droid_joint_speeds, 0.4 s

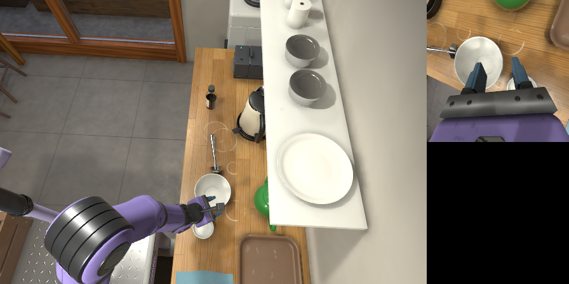R joints -61 29 -6 137 -153 30 4, 566 333 129, 58 38 -72, 45 -89 -11, 50. Camera 556 121 1116, 0 44 -90, 100 5 2

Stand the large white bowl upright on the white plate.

[0.25, 0.35, 0.22, -0.17, -0.09, 0.21, -0.01, 0.47]
